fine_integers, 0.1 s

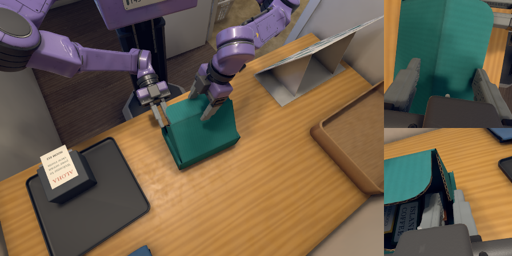R 471 -122 128, 94 -2 -35, -3 -100 -2, 17. L 495 -19 196, 0 -31 -95, -100 1 0, 70. Base. Camera 748 -216 713, -35 25 -90, 46 89 7
47062,-12217,12792,25751,-518,17953,1745,49462,-1946,19636,20397,-20636,3198,7046,0,0,0

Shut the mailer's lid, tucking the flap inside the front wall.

44400,-14505,13315,26625,220,16186,1979,49452,-1964,19606,20407,-20649,3201,7046,-1,2,0
